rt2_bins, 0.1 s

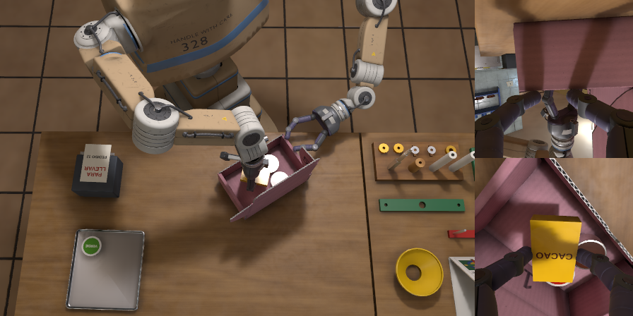R 445 -96 877, 7 7 -100, -68 74 0, 45, tips 0 -31 146, 0 31 147. L 428 50 882, -5 -98 -20, 100 -5 1, 27, tips 0 22 145, 0 -22 146. Base. Camera 697 -339 2103, -25 18 -95, 57 82 0

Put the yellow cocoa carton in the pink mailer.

0 128 128 119 128 128 128 195 128 128 128 128 128 128 128 128 128 128 128 128 201 128 128 128 128 128 128 128 128 128
